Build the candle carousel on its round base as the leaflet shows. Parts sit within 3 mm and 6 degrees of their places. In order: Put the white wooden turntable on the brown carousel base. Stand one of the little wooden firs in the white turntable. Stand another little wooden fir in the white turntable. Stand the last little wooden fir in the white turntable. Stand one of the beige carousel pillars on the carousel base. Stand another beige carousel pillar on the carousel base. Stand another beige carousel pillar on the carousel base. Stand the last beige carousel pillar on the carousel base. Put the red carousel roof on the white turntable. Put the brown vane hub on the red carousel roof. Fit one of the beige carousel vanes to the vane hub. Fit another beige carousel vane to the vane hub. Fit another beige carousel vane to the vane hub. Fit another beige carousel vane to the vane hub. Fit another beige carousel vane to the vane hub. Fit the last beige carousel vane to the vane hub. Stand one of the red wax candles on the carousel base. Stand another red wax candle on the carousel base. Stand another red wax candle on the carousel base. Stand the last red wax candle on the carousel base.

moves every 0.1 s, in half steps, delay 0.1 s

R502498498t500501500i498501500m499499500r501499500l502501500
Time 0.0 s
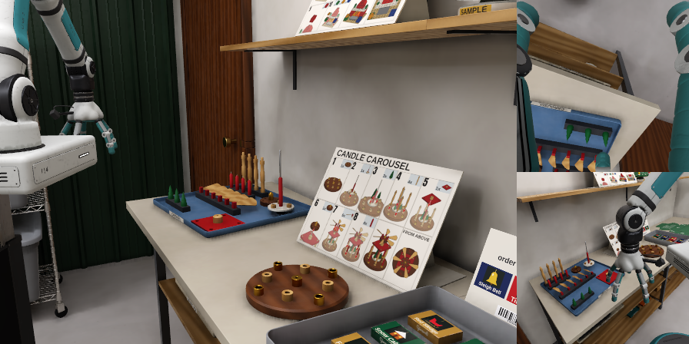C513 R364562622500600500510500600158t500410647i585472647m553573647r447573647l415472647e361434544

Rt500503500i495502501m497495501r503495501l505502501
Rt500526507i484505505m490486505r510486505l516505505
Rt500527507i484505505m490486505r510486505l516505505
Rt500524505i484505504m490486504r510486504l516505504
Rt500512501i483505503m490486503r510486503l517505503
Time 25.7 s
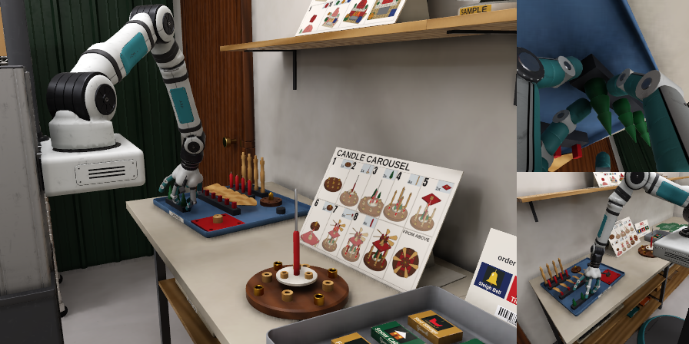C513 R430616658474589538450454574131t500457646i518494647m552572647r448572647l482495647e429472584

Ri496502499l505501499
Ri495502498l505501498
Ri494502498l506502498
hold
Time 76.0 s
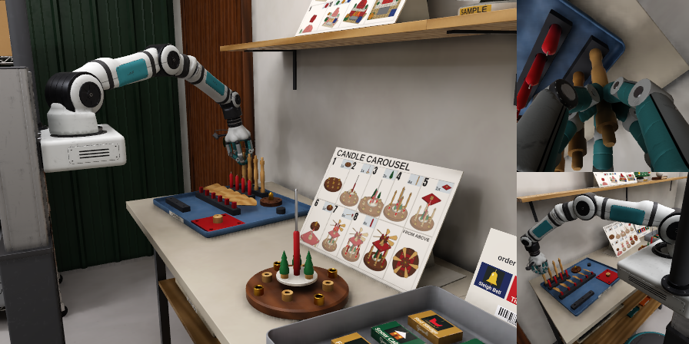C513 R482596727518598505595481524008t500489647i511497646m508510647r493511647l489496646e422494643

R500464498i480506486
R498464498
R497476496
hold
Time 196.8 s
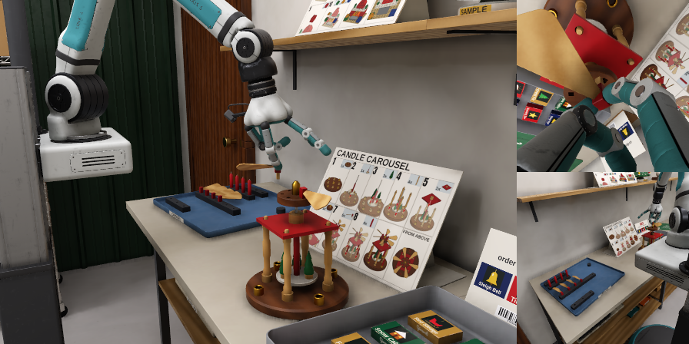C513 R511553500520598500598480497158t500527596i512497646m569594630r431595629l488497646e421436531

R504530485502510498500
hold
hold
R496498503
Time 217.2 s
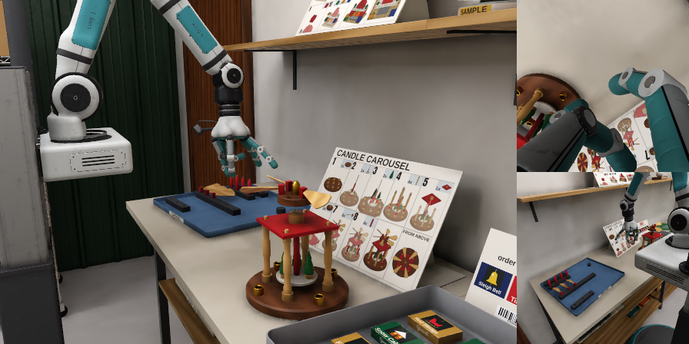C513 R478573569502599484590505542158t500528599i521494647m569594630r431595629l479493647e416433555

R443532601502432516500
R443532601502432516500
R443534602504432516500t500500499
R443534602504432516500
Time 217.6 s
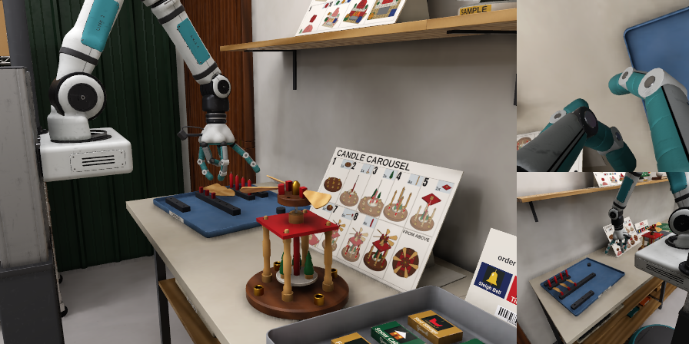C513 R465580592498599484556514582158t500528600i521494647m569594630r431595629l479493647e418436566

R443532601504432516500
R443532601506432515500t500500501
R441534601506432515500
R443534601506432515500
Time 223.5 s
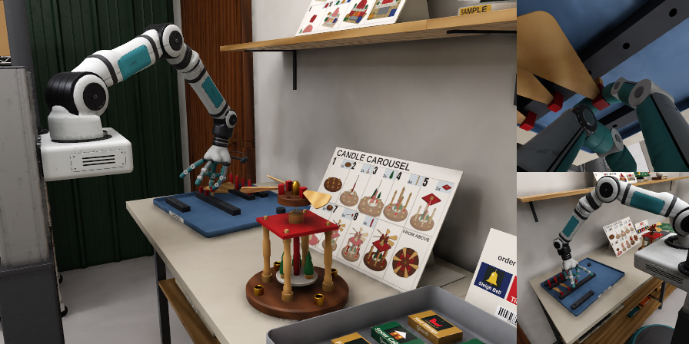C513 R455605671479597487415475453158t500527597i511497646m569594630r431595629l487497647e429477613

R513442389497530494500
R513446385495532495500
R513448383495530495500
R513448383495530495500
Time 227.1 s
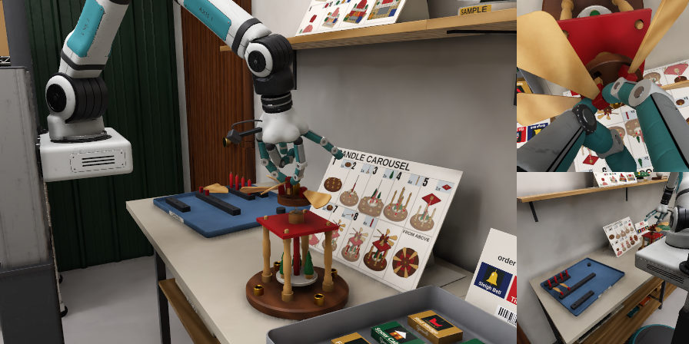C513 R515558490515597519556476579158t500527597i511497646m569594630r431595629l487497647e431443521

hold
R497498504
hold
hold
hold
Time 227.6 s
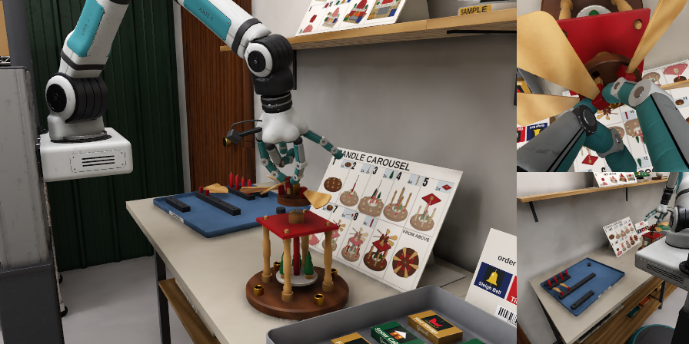C513 R515558491515597519556476579158t500527596i511497646m569594630r431595629l487497647e431443521

R496502499496502501500
R496506499494504501500
R496506501
R498506500
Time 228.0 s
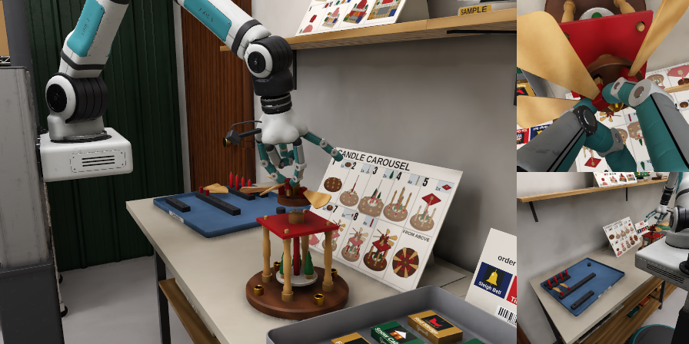C513 R515559490515598517557478579158t500527597i511497646m569594630r431595629l487497647e431443522

R498508500
R498508500
hold
R498500500
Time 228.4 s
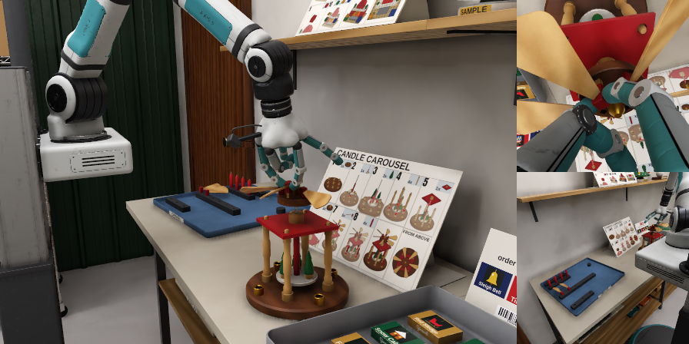C513 R515561490514598517557478579158t500527596i511497646m569594630r431595629l487497647e431443521

hold
hold
R498504500
R498508500
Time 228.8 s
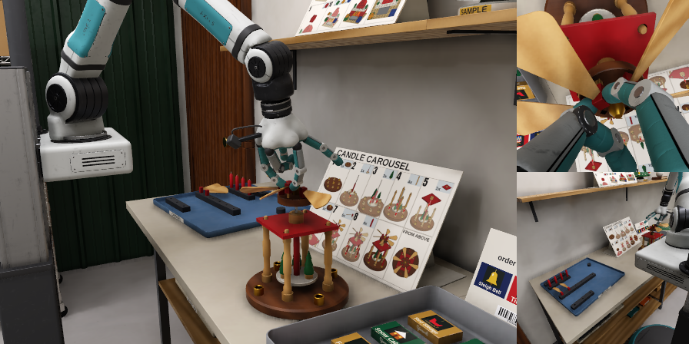C513 R515561490515598517557478579158t500527597i511497646m569594630r431595629l487497647e432443521

R496510501
R496510501
R498506500
hold
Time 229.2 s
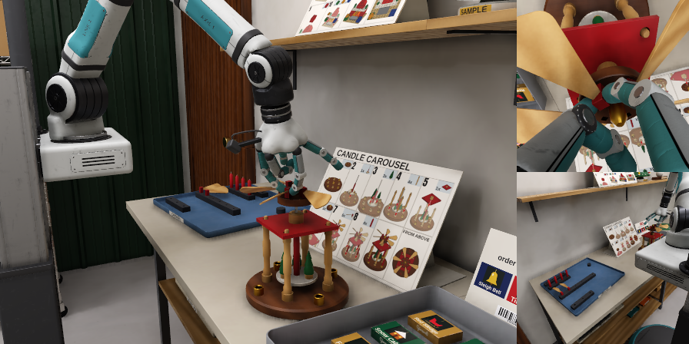C513 R515564490514598517557478579158t500527597i511497646m569594630r431595629l487497647e433444520

hold
hold
Rt500500499i503499500l497499500
hold
Rt500500501i504499500l496499500
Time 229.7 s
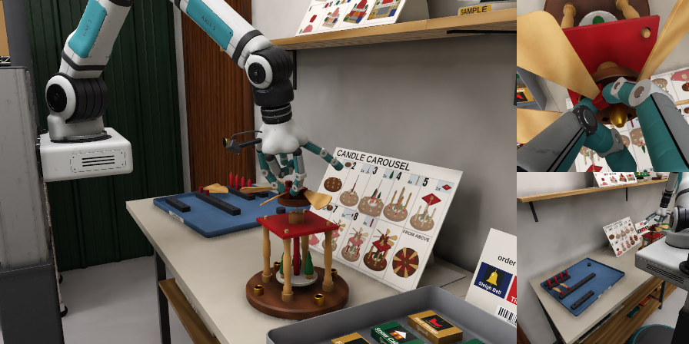C513 R515564490515598517557478579158t500527596i513497646m569594630r431595629l486496647e433444520

Ri504499500l496499500
Rt500500502i503498500l497498500
Ri503498500l497498500
Rt500500498i504498500l496498500
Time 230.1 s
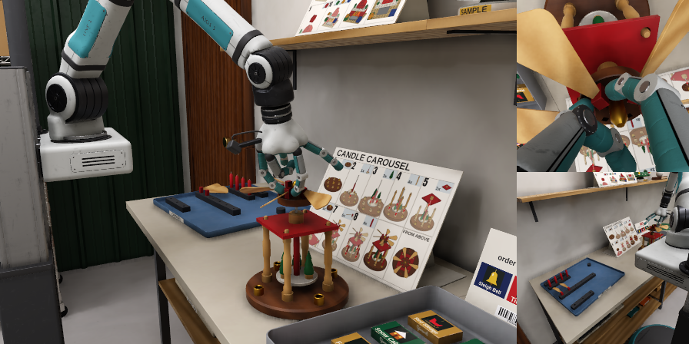C513 R515564490515598517557478579158t500527598i516495646m569594630r431595629l482495646e433444520

Ri504498501
Rt500500499
Ri502499501
Rt500500502
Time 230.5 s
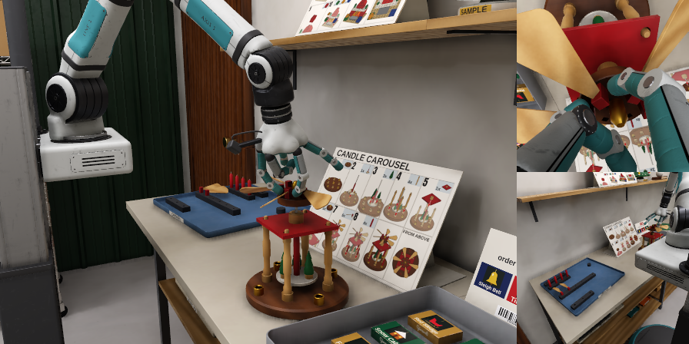C513 R515564490515598517557478579158t500527596i520493647m569594630r431595629l479493646e433444520

Rt500500502i501500500
R496494501t500501503
R496472501t500500501
R497450504500498500500
R489446526498490500500
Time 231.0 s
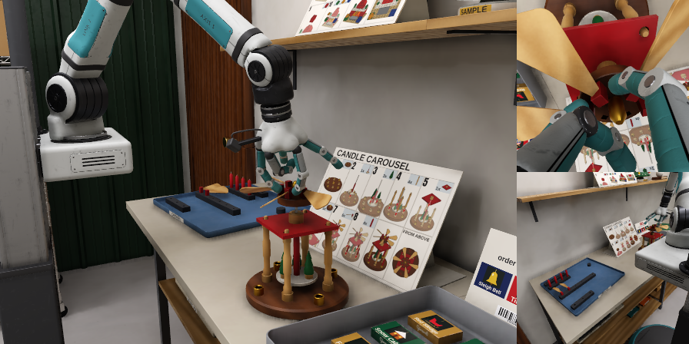C513 R515560490515598517557478579158t500528599i521493647m569594630r431595629l479493646e430442522

R481456553494480499500t500500501
R471480585492468499500t500501501
R462504608490460501500t500501501
R459516616490456501500
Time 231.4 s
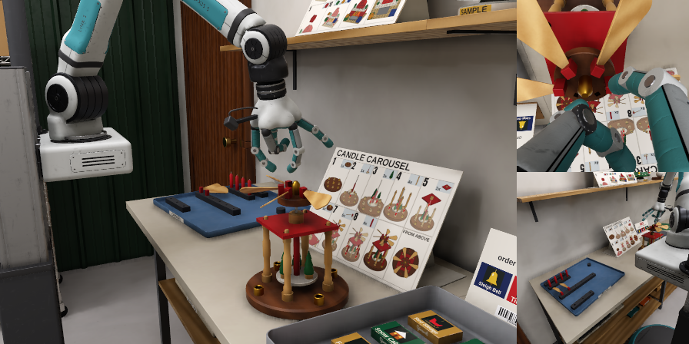C513 R510553504512598514541482589158t500528600i521493647m569594630r431595629l479493646e423436531

R459518616490454501500t500500499
R459518615490454503500
R459518615492454503500
R459518615494454503500t500500501
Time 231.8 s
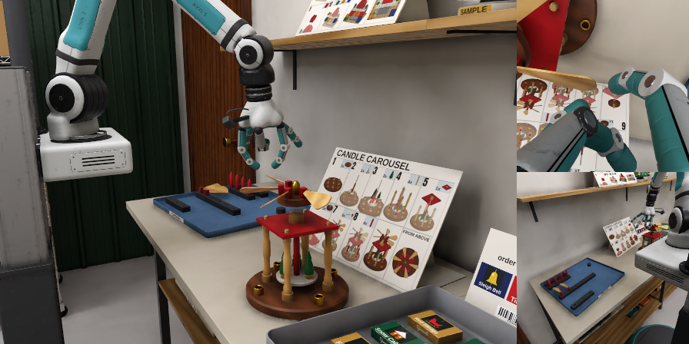C513 R501558530506599509508490599158t500528599i521493647m569594630r431595629l479493646e417433540

R459518615495454505500
R459516615495456505500
R459518615495454505500
R459518615497454504500t500500499
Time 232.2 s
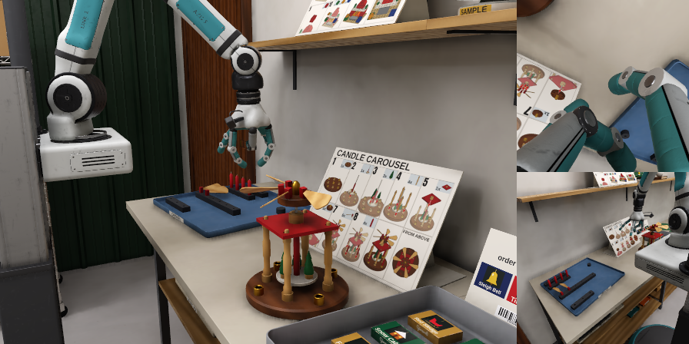C513 R492562555501600505474496596158t500528600i521493647m569594630r431595629l479493646e415432548

R461518614499454506500
R461522612499454506500
R461524612499454506500t500500501
R461524614499456506500
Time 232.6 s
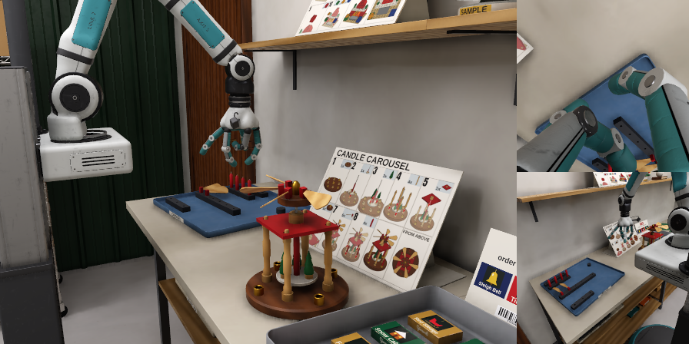C513 R484567581496600501442497581158t500528599i521493647m569594630r431595629l479493646e417434557

R461526612499456506500
R463530612501456508500
R463532612503454508500t500500499
R462534610503454508500
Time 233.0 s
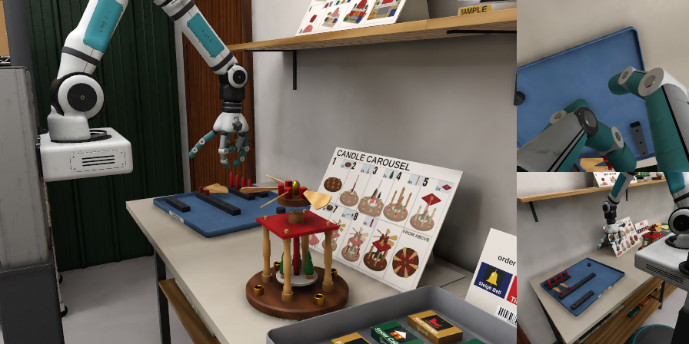C513 R475573606491600497418494557158t500528600i521493647m569594630r431595629l479493646e422439569

R462534610503456508500
R464536610503456508500
R464538610503454508500t500500501
R464536610503456508500
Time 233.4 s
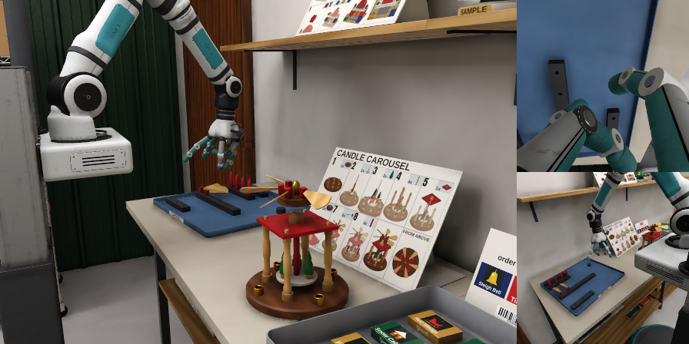C513 R467581631487599493404489525158t500528599i521493647m569594630r431595629l479493646e426447586

R464536610505456509500
R462536608505456509500t500500499
R462536608505456509500
R464536608505456509500
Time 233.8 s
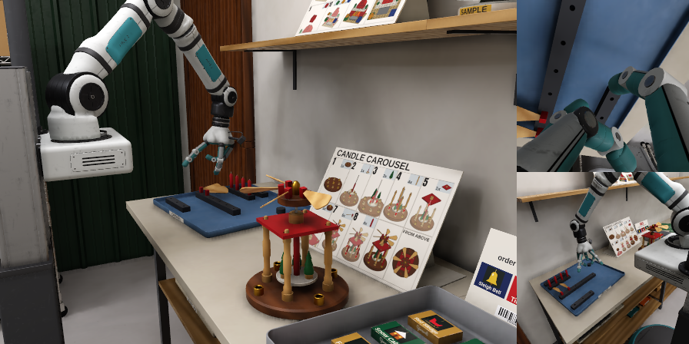C513 R458590655483598490402482491158t500528599i521493647m569594630r431595629l479493646e426460602

R464536608505456509500t500500501
R464536608507456509500
R465538604508458511500
R474552574505470507500
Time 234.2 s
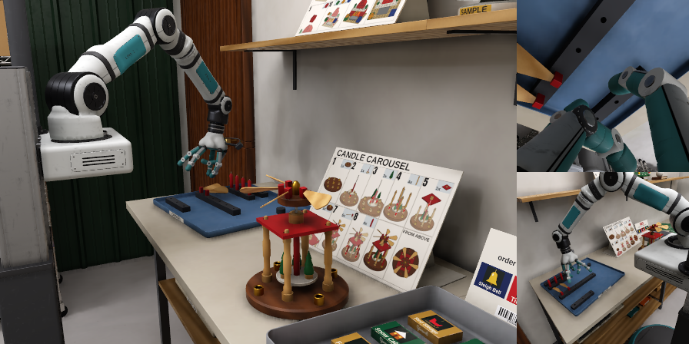C513 R450598680480597486412476459158t500528600i521493647m569594630r431595629l479493646e425479617

R485560540504484503500t500500499
R494538515504492501500
R498510502
hold
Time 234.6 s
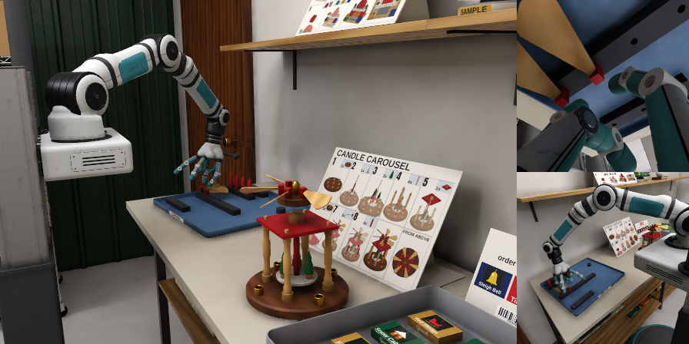C513 R448608688479597486419474447158t500528599i521493647m569594630r431595629l479493646e425489621

Rt500500501
hold
hold
R501498494t500500499
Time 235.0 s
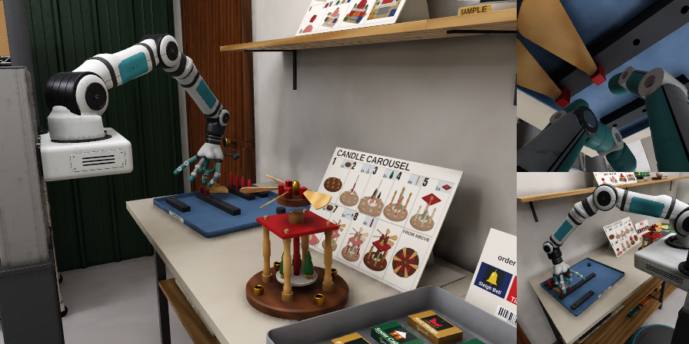C513 R447608688479597486419474448158t500528600i521493647m569594630r431595629l479493646e425489621

hold
hold
R499496496t500500501
hold
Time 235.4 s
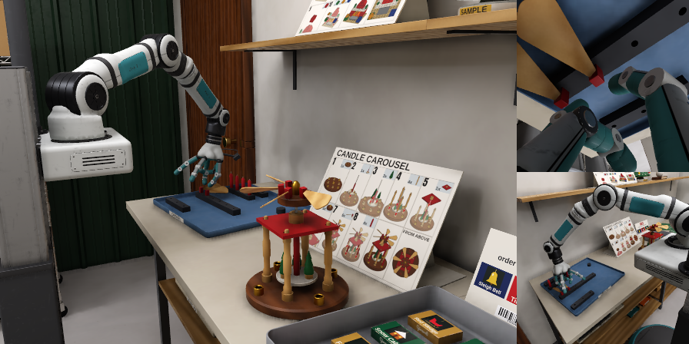C513 R448608688479597486419474448158t500528599i521493647m569594630r431595629l479493646e425488621

hold
R500516498500502500500t500499499
R500532500t500499500
R500534498t500499500
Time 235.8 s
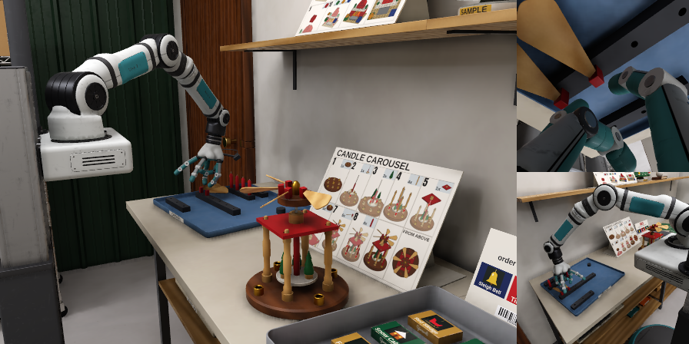C513 R448610688478597486418474448158t500528600i521493647m569594630r431595629l479493646e425491622

R500524498500500502500t500499499
R499512496t500500498
hold
Rt500501500
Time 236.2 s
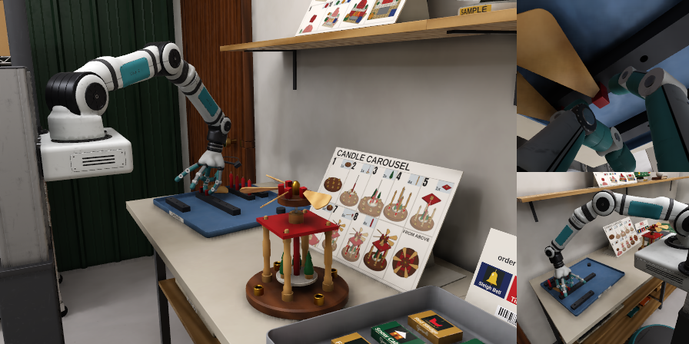C513 R448615688477596486419473448158t500527598i521493647m569594630r431595629l479493646e426494622

hold
Rt500499499i496501500l504501500
Rt500499499
Rt500499499
Ri496501500l504501500
